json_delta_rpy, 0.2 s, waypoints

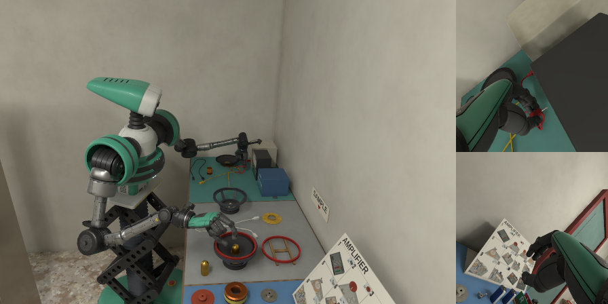R 535 -321 236, 76 -17 -63, 65 7 76, 29, tips 15 25 124, 23 68 125, 6 69 126, -10 40 66, -21 39 59. L 385 642 53, 10 -12 -99, 34 -93 15, 7, tips 14 -33 125, 23 -56 125, 6 -56 125, -10 -42 56, -22 -41 51. Base. Camera 731 -1119 886, -23 89 -38, 97 26 2

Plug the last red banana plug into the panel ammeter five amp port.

{"right": {"position": {"x": -0.4, "y": -0.1, "z": 0.2}, "thumb": {"thumb_x": 0.1, "thumb_y": -0.3, "thumb_z": 0.0}, "index": {"index_x": 0.0, "index_y": 0.2, "index_z": 0.0}, "middle": {"middle_x": 0.0, "middle_y": 0.2, "middle_z": 0.1}, "little": {"little_x": 0.2, "little_y": 0.0, "little_z": 0.1}}, "left": {"position": {"x": -0.5, "y": -0.1, "z": -0.4}, "rotation": {"roll": 0.0, "pitch": -0.5, "yaw": 0.0}, "grip": 0.00, "thumb": {"thumb_x": 3.0, "thumb_y": -27.1, "thumb_z": -10.9}, "index": {"index_x": -1.9, "index_y": 12.1, "index_z": -5.0}, "middle": {"middle_x": -0.7, "middle_y": 12.0, "middle_z": -6.4}, "ring": {"ring_x": -0.1, "ring_y": -0.3, "ring_z": -0.1}, "little": {"little_x": 0.4, "little_y": 0.0, "little_z": -0.1}}}
